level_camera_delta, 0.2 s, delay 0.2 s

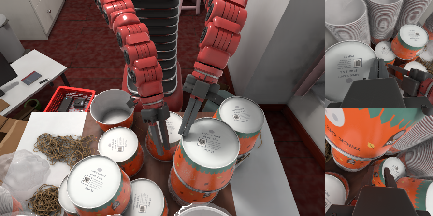R 18 615 295, 23 74 -63, -60 -40 -69, 24. L 67 485 284, -31 74 -60, -93 -11 35, 1. Camera 1407, 2 81 59, 100 -2 0

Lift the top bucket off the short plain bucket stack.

R499552500 L500552500500500500499
